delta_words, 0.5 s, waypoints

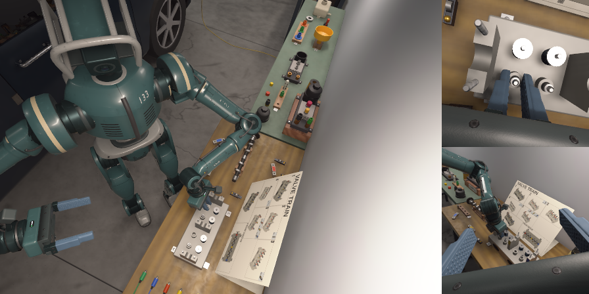R -277 652 185, 91 18 37, 41 -38 -83, 110. L 36 1002 347, 34 93 -14, -40 1 -92, 16. Base. Camera 1903, 8 84 53, 100 -9 0

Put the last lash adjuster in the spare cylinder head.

R right 0 L right 1 up 22 away 1 open 11 B500500500
